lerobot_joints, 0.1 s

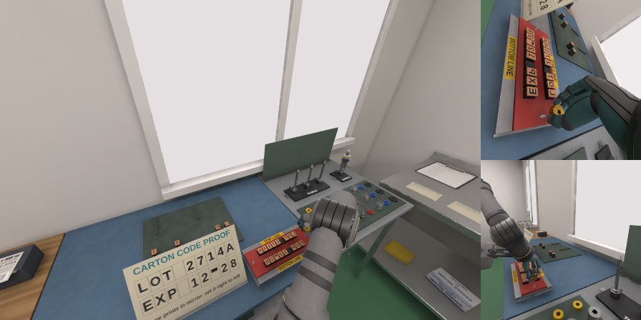R joints 59 47 -8 77 42 74 -132, 340 -364 83, 3 -5 -100, 68 73 -1, 18, tips 13 23 105, 18 53 105, 4 54 106. Torso joints 586. Base. Head -26 31. Camera 20 117 741, 77 -38 -52, -45 -90 0
{"j1.pos": 59.0, "j2.pos": 47.4, "j3.pos": -8.0, "j4.pos": 77.3, "j5.pos": 42.2, "j6.pos": 74.2, "j7.pos": -132.3, "grip.pos": 22, "thumb_x.pos": 12.6, "thumb_y.pos": 22.8, "thumb_z.pos": 104.5, "index_x.pos": 17.7, "index_y.pos": 52.6, "index_z.pos": 105.4, "middle_x.pos": 3.7, "middle_y.pos": 54.5, "middle_z.pos": 106.0, "t1.pos": 585.8, "forward.pos": 0.0, "left.pos": 0.0, "turn_left.pos": 0.0, "pan.pos": -26.4, "tilt.pos": 31.3}

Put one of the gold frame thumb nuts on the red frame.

{"j1.pos": 61.5, "j2.pos": 49.0, "j3.pos": -6.6, "j4.pos": 78.4, "j5.pos": 44.5, "j6.pos": 73.2, "j7.pos": -136.6, "grip.pos": 4, "thumb_x.pos": 12.7, "thumb_y.pos": 26.8, "thumb_z.pos": 103.5, "index_x.pos": 17.5, "index_y.pos": 50.9, "index_z.pos": 105.1, "middle_x.pos": 4.0, "middle_y.pos": 50.0, "middle_z.pos": 104.6, "t1.pos": 585.8, "forward.pos": 0.1, "left.pos": 0.1, "turn_left.pos": 0.0, "pan.pos": -26.4, "tilt.pos": 31.3}
